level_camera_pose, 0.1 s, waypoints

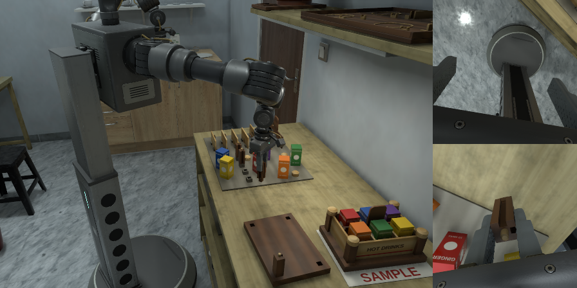R 158 636 1049, 0 100 0, -63 0 -78, 23. L -270 350 1547, 0 100 0, 61 0 -79, 110. Base. Camera 770, -1 46 89, 100 2 0
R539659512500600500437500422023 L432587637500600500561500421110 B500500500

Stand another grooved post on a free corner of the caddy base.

R546659493500600500410500457000
